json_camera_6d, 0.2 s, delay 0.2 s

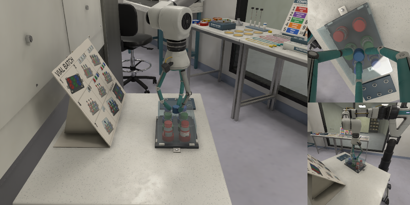R 77 14 939, 3 89 46, -55 -37 75, 31, tips 0 -22 199, 19 12 199, -19 11 200. Base. Camera 536, -1 -89 -45
{"arm": {"position": [0.077, 0.014, 0.939], "rotation": [-0.837, 0.277, -0.471, -0.546, -0.372, 0.751], "gripper": 0.031, "thumb": [0.000, -0.022, 0.199], "index": [0.019, 0.012, 0.199], "middle": [-0.019, 0.011, 0.200]}, "base": [0.000, 0.000, 0.000]}

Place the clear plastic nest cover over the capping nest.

{"arm": {"position": [0.117, -0.051, 0.905], "rotation": [-0.838, 0.252, -0.484, -0.546, -0.367, 0.753], "gripper": 0.070, "thumb": [0.000, -0.041, 0.200], "index": [0.036, 0.021, 0.200], "middle": [-0.036, 0.021, 0.200]}, "base": [0.000, 0.000, 0.000]}
